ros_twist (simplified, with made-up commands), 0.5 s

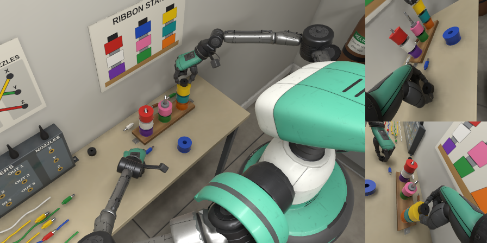R 542 -196 166, 0 0 -100, 62 79 -1, 15, tips 15 26 124, 15 68 125, 6 44 64, -10 41 57, -22 41 52. L 429 135 17, 0 0 -100, -70 72 0, 16, tips 15 -25 124, 15 -68 125, 7 -44 65, -10 -41 58, -22 -41 53. Base. Camera -37 484 1081, 39 -47 -80, -71 -70 7

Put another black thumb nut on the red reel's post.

right_twist: {linear: {x: 0.000, y: 0.000, z: -0.001}, angular: {x: 0.00, y: 0.00, z: -1.41}}
right_gripper: {position: 0.001}
right_thumb: {thumb_x: 0.000, thumb_y: 0.000, thumb_z: 0.000}
right_index: {index_x: 0.000, index_y: 0.000, index_z: 0.000}
right_middle: {middle_x: 0.000, middle_y: 0.000, middle_z: 0.000}
right_ring: {ring_x: 0.000, ring_y: 0.000, ring_z: 0.000}
right_little: {little_x: 0.000, little_y: 0.000, little_z: 0.000}
left_twist: {linear: {x: 0.000, y: 0.000, z: 0.000}, angular: {x: 0.00, y: 0.00, z: 0.00}}
left_gripper: {position: 0.001}
left_thumb: {thumb_x: 0.000, thumb_y: 0.000, thumb_z: 0.000}
left_index: {index_x: 0.000, index_y: 0.000, index_z: 0.000}
left_middle: {middle_x: 0.000, middle_y: -0.002, middle_z: -0.001}
left_ring: {ring_x: 0.000, ring_y: 0.000, ring_z: 0.000}
left_little: {little_x: 0.000, little_y: 0.000, little_z: 0.000}
cmd_vel: {linear: {x: 0.000, y: 0.000}, angular: {z: 0.000}}
